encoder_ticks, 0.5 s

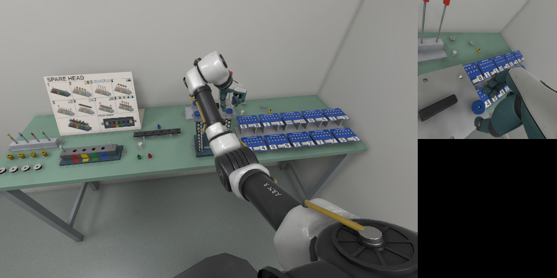R joints 51 10 66 -29 -102 61, 585 -412 263, 0 0 -100, 21 -98 0, 43, tips 14 17 125, 24 75 126, 6 76 125, -10 40 66, -22 39 59. Torso joints 413. Base. Head -28 45. Camera 68 -42 713, 62 -33 -71, -47 -88 0
2629,2157,2801,1713,888,2743,43,14,17,125,24,75,126,6,76,125,-10,40,66,-22,39,59,413,0,0,2048,1730,2561

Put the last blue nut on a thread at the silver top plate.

2584,2204,2960,1829,882,2538,42,15,19,125,24,76,126,6,76,125,-10,40,66,-21,39,60,413,0,0,2048,1731,2561
